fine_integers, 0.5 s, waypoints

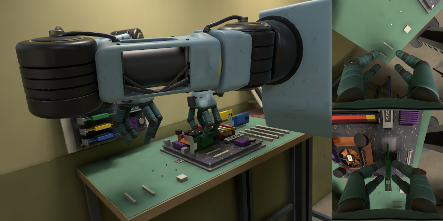R 388 51 85, 0 0 -100, -100 1 0, 16, tips 19 -16 131, 19 16 131, -19 17 131, -19 -16 131. L 346 300 151, 0 0 -100, -79 -62 0, 33, tips 19 24 131, 19 -24 131, -19 -24 131, -19 24 131. Base. Camera -227 592 350, 82 -54 -22, -57 -82 -11
38786,5128,8526,22140,-22269,-16,1598,1886,-1601,13053,1857,1617,13093,-1857,1676,13108,-1857,-1629,13075,34620,30010,15081,-28240,13755,36,3268,1856,2441,13095,1857,-2447,13087,-1857,-2420,13123,-1857,2439,13124,0,0,0

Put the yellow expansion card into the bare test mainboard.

48494,-8691,11801,22143,-22271,-26,1647,1886,-1593,13064,1857,1666,13091,-1857,1701,13103,-1857,-1660,13137,34631,30012,15069,-28242,13755,34,3264,1917,2473,13143,1857,-2433,13090,-1857,-2381,13120,-1857,2416,13116,-3,9,2
